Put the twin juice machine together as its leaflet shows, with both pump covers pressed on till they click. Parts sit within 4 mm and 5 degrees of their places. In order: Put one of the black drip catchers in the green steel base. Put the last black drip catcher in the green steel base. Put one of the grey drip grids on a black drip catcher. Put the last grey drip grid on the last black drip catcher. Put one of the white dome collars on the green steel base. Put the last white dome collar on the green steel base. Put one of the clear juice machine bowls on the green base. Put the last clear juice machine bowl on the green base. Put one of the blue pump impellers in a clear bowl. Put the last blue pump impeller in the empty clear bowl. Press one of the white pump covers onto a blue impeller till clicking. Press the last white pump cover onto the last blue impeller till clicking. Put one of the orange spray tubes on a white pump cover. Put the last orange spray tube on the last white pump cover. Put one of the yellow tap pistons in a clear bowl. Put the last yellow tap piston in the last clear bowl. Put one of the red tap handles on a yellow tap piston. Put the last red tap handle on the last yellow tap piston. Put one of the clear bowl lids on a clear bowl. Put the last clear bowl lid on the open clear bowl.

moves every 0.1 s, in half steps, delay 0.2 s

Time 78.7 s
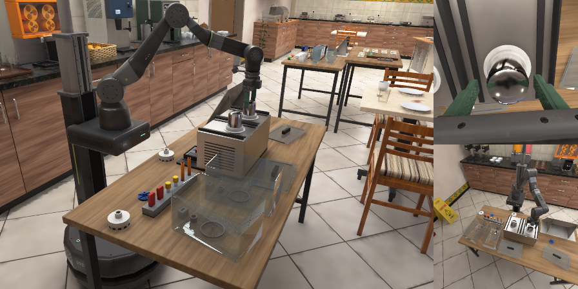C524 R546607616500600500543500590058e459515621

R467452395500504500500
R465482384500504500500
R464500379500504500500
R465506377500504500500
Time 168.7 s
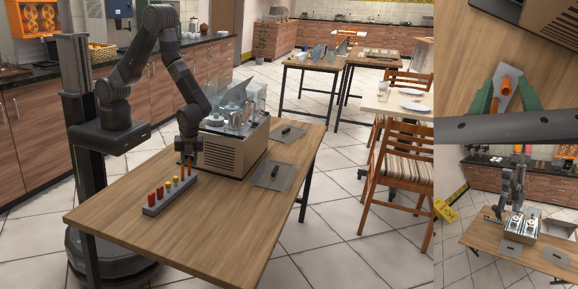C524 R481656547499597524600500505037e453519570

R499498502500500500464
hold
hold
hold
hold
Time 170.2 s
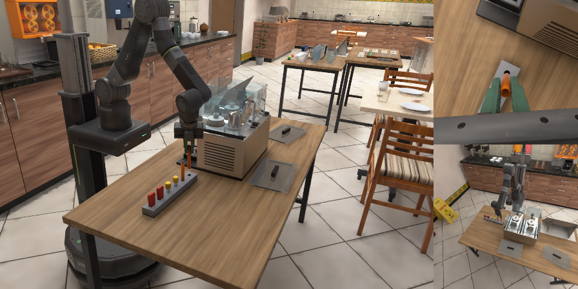C524 R481639547499597524600500505014e443509576

R505406513502490501500
R511398520502486501500
R515388527500482500500
R518382534500476500500
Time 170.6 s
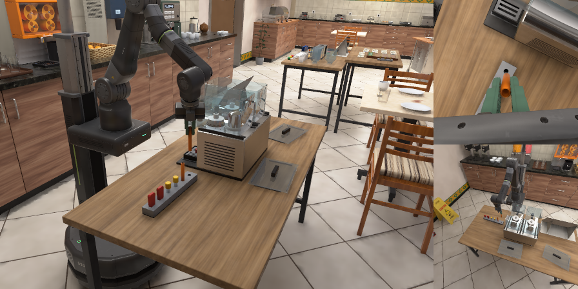C524 R482617549498597524599500511013e431500586

R520380538500472500500
R523382540502470501500
R524382543502470501500
R526386547500466500500
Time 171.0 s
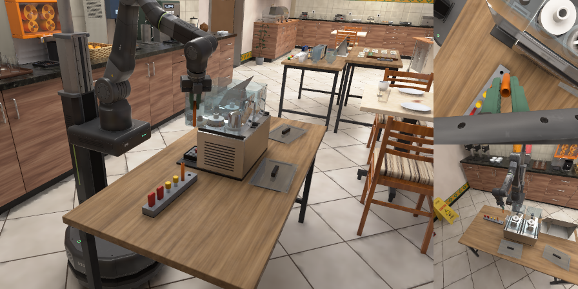C524 R486591556493597523596500529013e423495595

R530392555500460500500
R540410569502450501500
R551438581502440501500
R555490586502434501500
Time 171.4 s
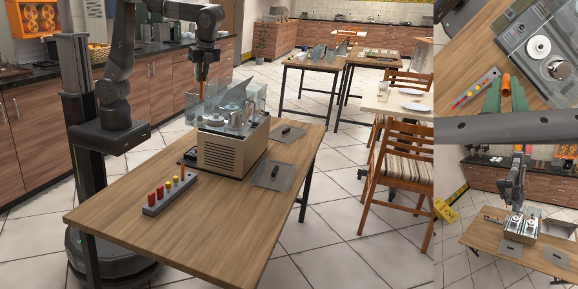C524 R493567567487597520584500554013e421493601

R552538584502436501500
R538572562500454500500
R521588536501474498500
R509594516501486498500
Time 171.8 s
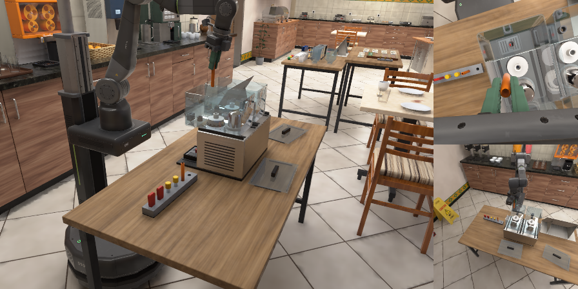C524 R504568585478597512551501586013e430496606

R503590507
R501570503
R497548501
R497524501
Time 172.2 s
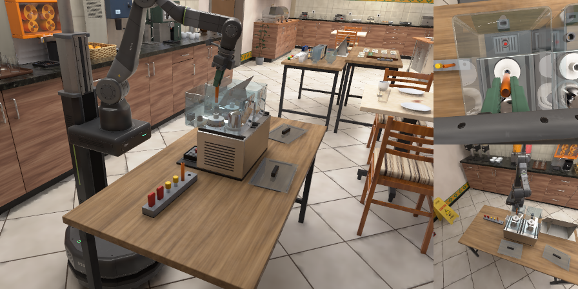C524 R506587588477597510543500590013e436499607

hold
hold
hold
hold
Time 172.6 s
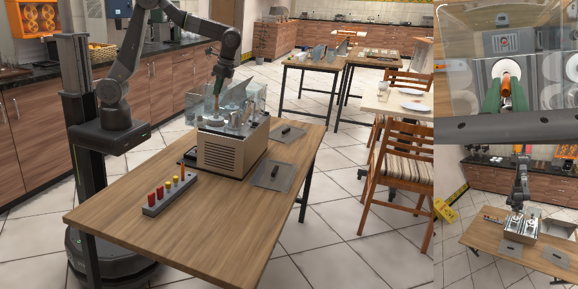C524 R506592588478597510543500590013e437499606

hold
R497498498
hold
R496498499
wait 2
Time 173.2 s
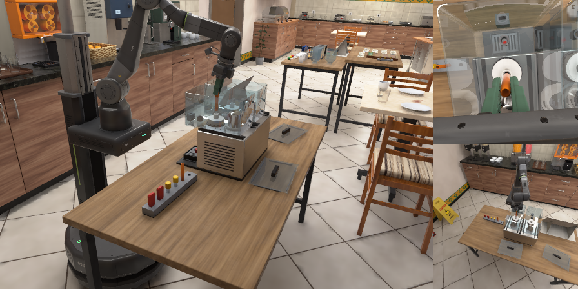C524 R506592588478597510543500590013e437499606

R497500501
R497504501
R498508499
R498510499501500498500
R497510501
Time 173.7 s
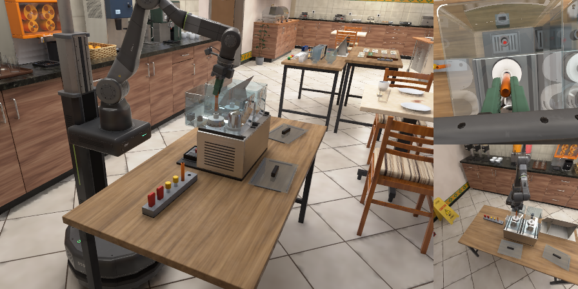C524 R506593588478597510543500590013e437499606

R497510501
R497510501
R497510501
R497510501
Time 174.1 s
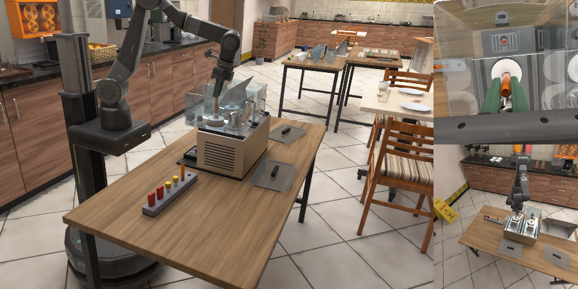C524 R506595588478597511543500590013e438500606

R497510501
R497510501
R497510501
R497510501
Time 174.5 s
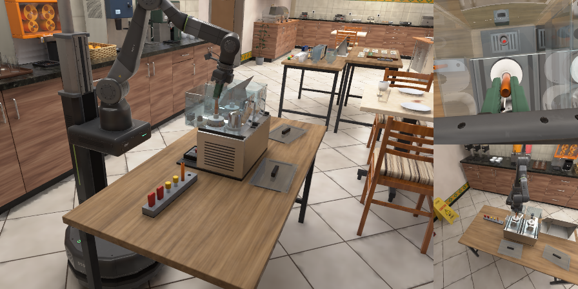C524 R506597588478597511543500590013e439500606

R497510501
R497510501
R497506501
hold
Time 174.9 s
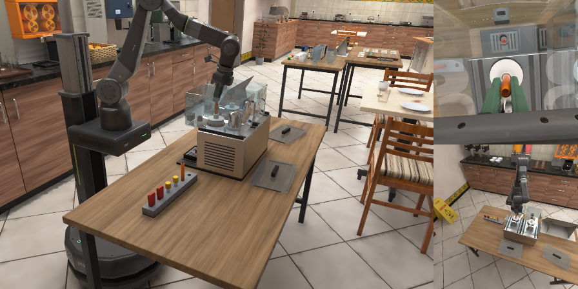C524 R506600588478597511543500590013e440501606

hold
R497498501
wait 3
R497498501500500500513
hold
hold
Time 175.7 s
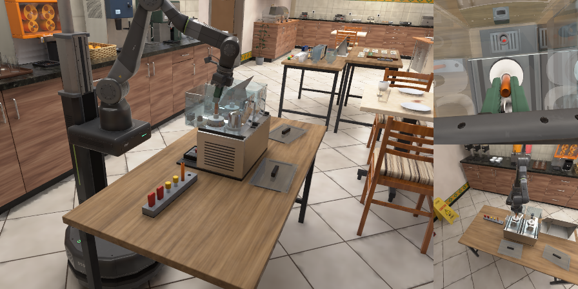C524 R506601588479597511543500590013e440501606

hold
hold
hold
R498462499500500500510
R495426494
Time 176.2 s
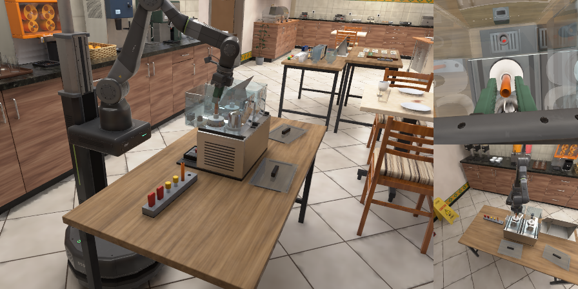C524 R506600588478597511543500590026e440501606

R477412467498500496500
R459420433496500492500
R442444407495502489500
R436474396495502489500
